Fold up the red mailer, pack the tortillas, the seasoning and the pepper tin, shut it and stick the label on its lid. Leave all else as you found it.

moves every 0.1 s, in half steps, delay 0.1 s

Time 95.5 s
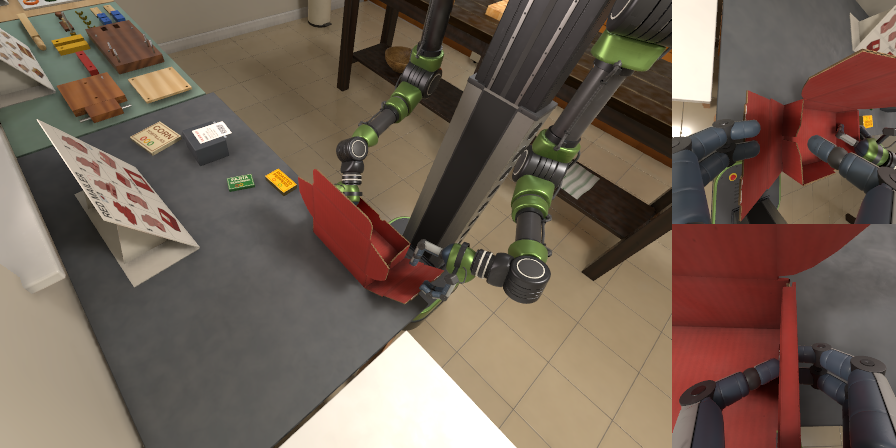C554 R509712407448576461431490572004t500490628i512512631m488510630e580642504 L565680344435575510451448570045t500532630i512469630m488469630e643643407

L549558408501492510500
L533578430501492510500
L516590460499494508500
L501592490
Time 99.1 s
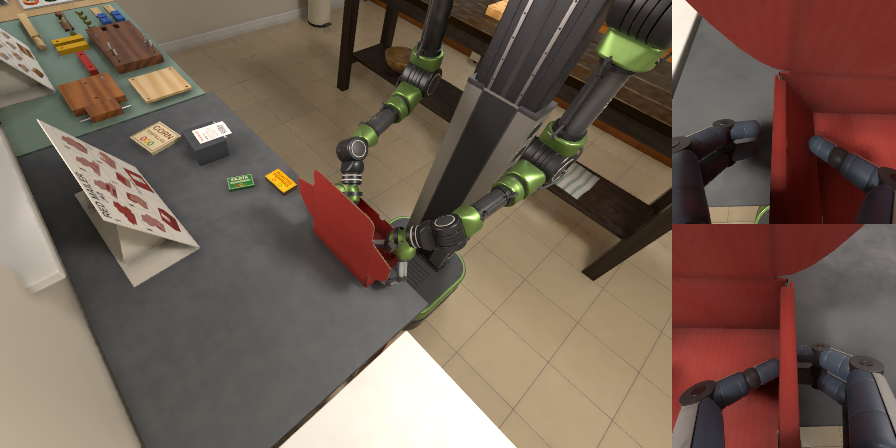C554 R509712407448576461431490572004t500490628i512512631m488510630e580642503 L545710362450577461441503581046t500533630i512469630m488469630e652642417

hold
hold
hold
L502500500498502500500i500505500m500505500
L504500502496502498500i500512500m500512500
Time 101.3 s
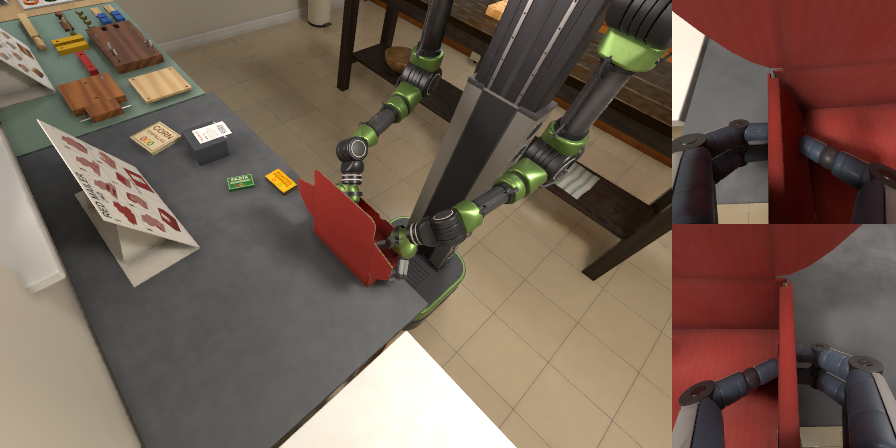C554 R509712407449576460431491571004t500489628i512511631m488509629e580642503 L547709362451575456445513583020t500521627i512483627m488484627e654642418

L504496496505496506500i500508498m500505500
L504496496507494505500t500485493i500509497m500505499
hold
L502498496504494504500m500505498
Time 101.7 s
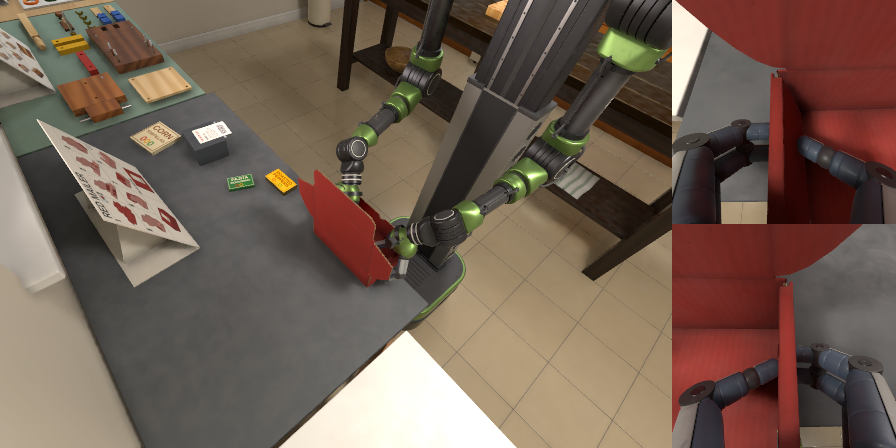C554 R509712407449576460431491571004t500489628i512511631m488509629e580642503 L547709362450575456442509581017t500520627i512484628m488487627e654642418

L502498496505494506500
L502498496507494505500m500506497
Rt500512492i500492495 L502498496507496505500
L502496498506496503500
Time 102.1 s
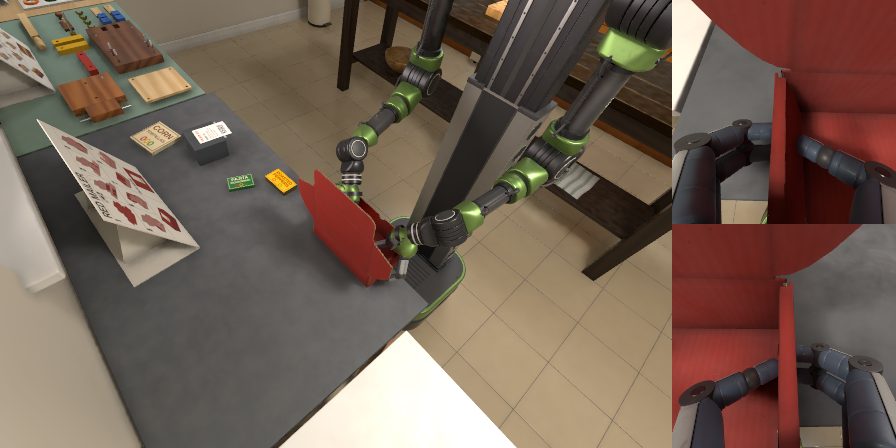C554 R509712407449576460431491571004t500489628i512511631m488509629e580642503 L547709362450575457439505579016t500519627i512485628m488487628e654642418

L502496498504494504500
L502496498504494504500
L502496498505494506500
L502496496505494506500
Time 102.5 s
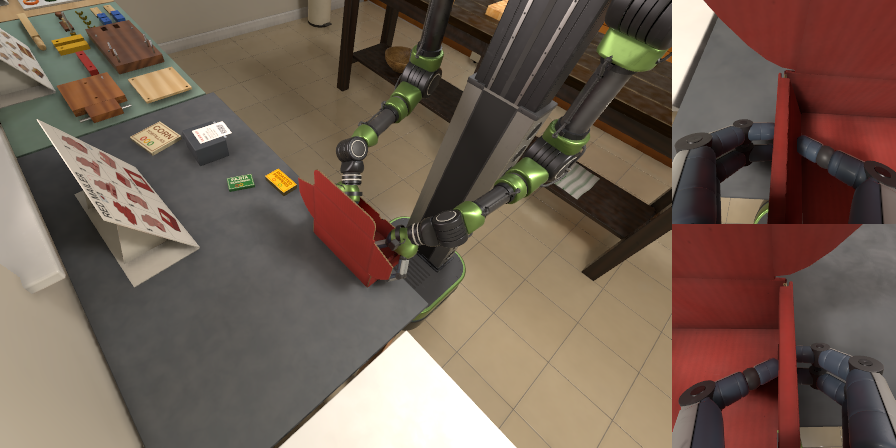C554 R509712407449576460431491571004t500489628i512511631m488509629e580642503 L547708362450575457436502577016t500519627i512486628m488486628e655642418

L502496496507494505500
hold
L500498498504496504500
hold
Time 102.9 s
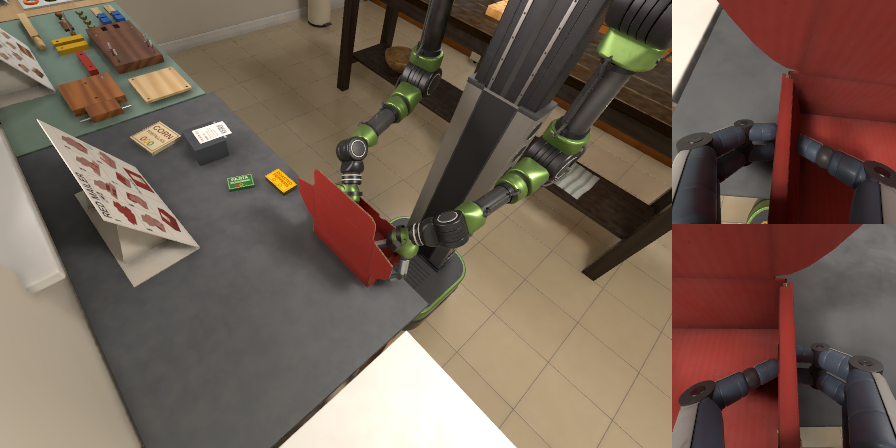C554 R509712407449576460431491571004t500489628i512511631m488509629e580642503 L547708362450576458434498575015t500519627i512486628m488486628e655642419

Lt500487493i500506497m500508496
hold
hold
L502496498502498502500
L502496496502496504500
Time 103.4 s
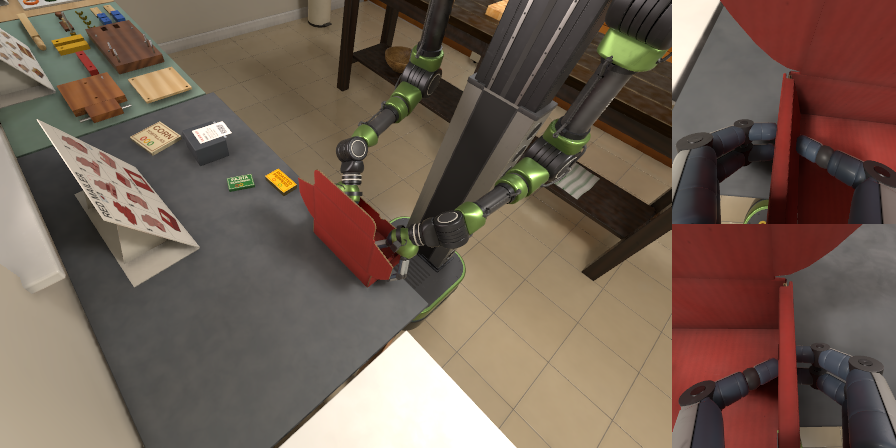C554 R509712407449576460431491571004t500489628i512511631m488509629e580642503 L547708362449576458434497575015t500518627i512486628m488486628e655642419

L502496496505496506500
L500496498505494506500
L500496498505494506500
L500496498505494506500t500487494m500509495
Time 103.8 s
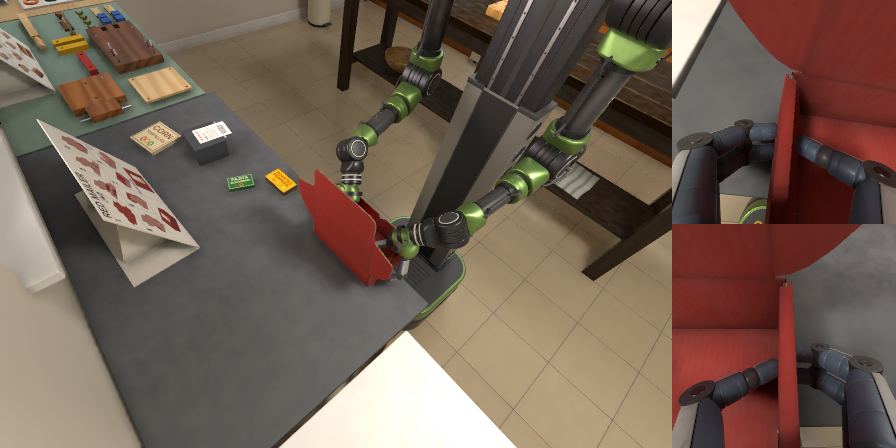C554 R509712407449576460431491571004t500489628i512511631m488509629e580642503 L547708362449575459432494573015t500518627i512487628m488485628e655642419

Lt500486494i500507497m500511494
hold
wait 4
L500494496
hold
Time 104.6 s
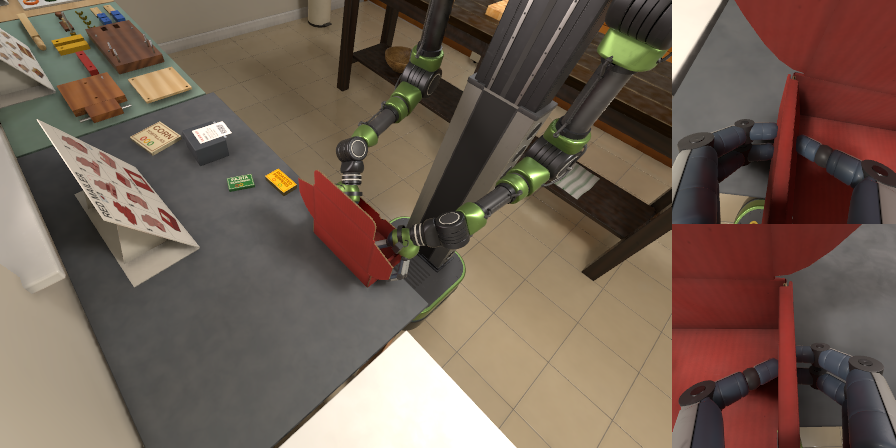C554 R509712407449576460431491571004t500489628i512511631m488509629e580642503 L547708362448575459431492572015t500518628i512487629m488485629e656642419

Lm500512493
hold
L502496498
hold
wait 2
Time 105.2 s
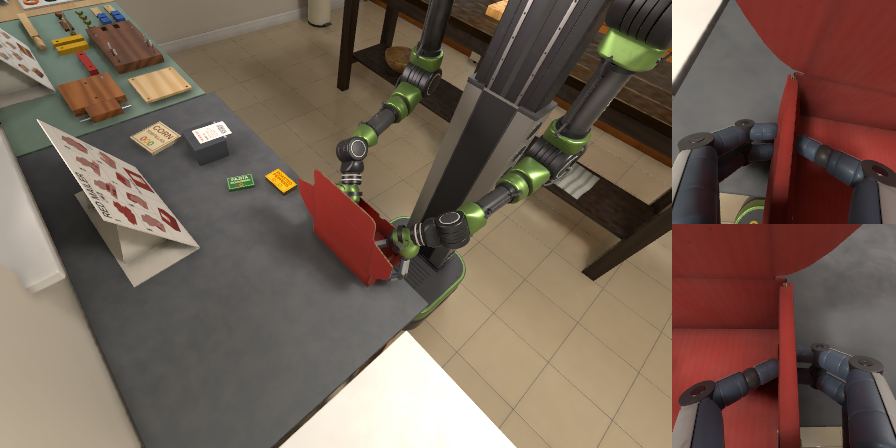C554 R509712407449576460430491571004t500489628i512511631m488509629e580642503 L547708363448575459431492572015t500518628i512487629m488485629e656642419

L502506496493506495500
L502514498487514489500
L502522498482518486500
L504528498480520484500
L506536499480520484500t500485491m500508497
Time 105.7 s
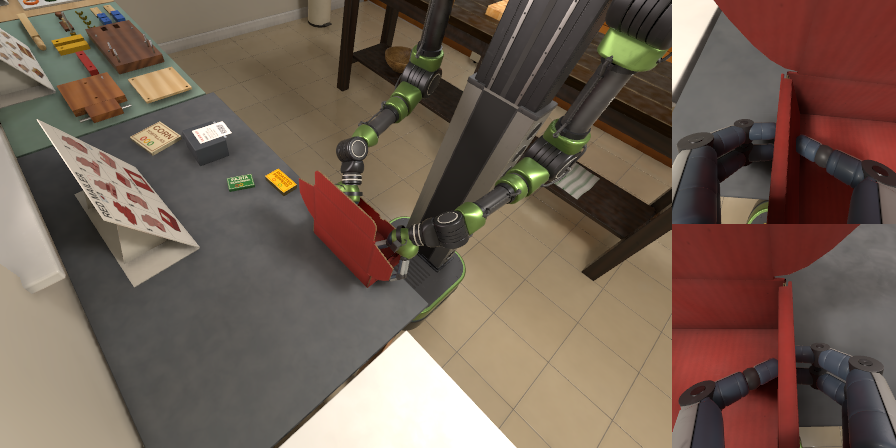C554 R509712407449576460431490571004t500489628i512511631m488509629e580642503 L547709362449575457436500576015t500518628i512486629m488486628e655642419

L508544499480520482500
L508544499482520482500
L510542497482520482500
L510540497482520484500
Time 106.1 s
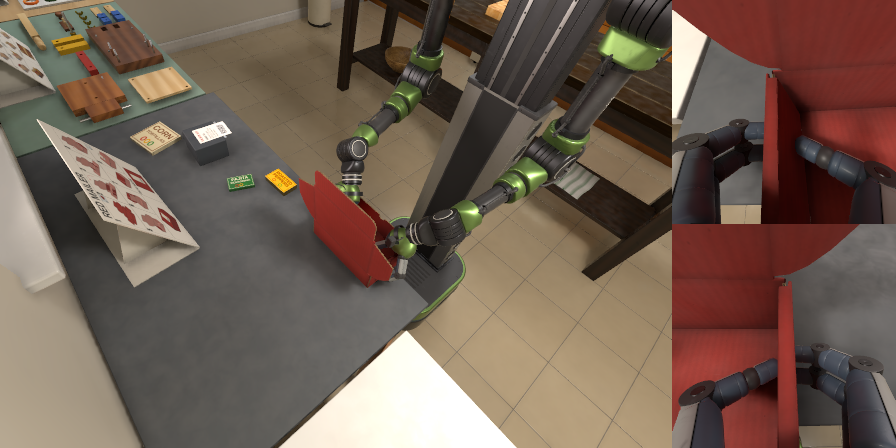C554 R509712407449576461431490572004t500489628i512511631m488509629e580642503 L546710363450573453445514582017t500518626i512482629m488485628e654642417

Rt500513491i500493496 L512538497482520484500
hold
Lt500487495i500515494
L510532497
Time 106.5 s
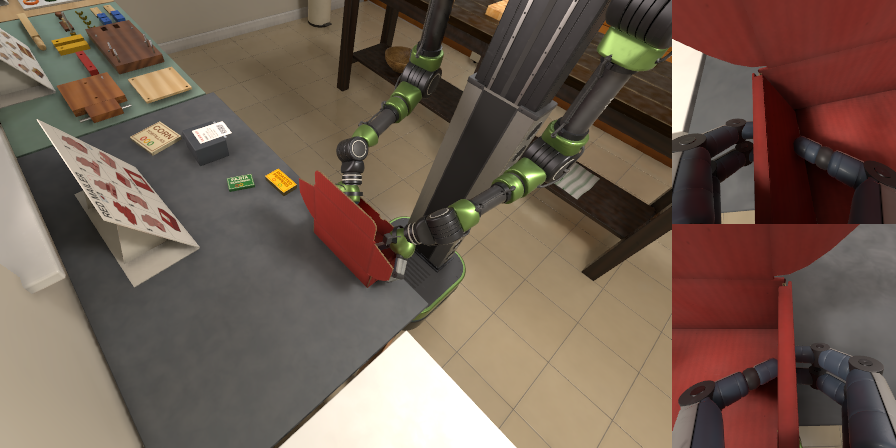C554 R509712407449576461431490572004t500489628i512511631m488509629e580642503 L546711363450572452453525585017t500517625i512479630m488486628e653642417

hold
hold
L510532497495508494500t500490497i500513495m500505498
L510534497493510493500t500493499i500510497m500503500
L510534497491510493500t500495500i500509497m500501500
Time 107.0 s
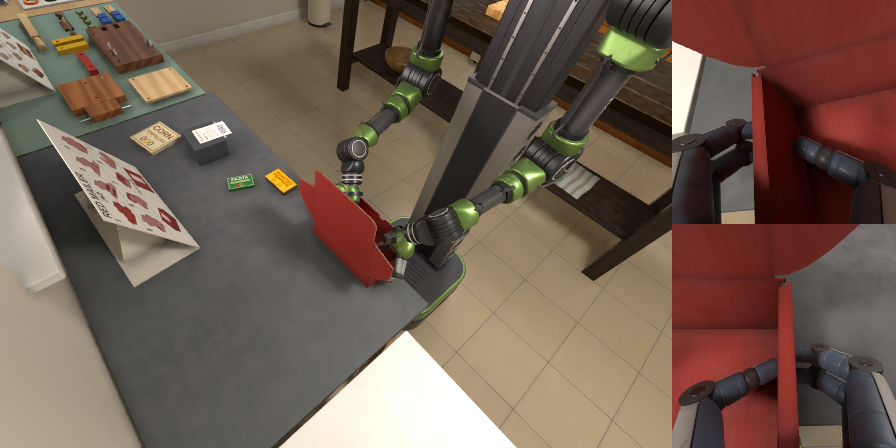C554 R509712407449576461431490572004t500489628i512511631m488509629e580642503 L546711363450572451454526585017t500517625i512479630m488486628e653642417

L510534497491510493500t500496501i500508498m500500501
L510532495489510495500t500497500i500507498m500499500
L510532495490510497500t500497501m500499501
L508532497492510499500i500507498
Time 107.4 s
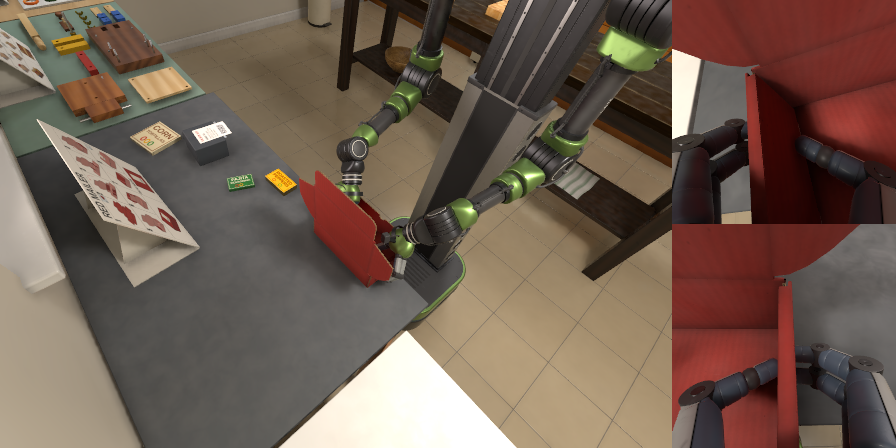C554 R510712407449576461431490572004t500489628i512511631m488509629e580642503 L546711363452572451458530586020t500519627i512478631m488486629e652642416

L508532497i500506499m500498501
Lt500497500
hold
hold
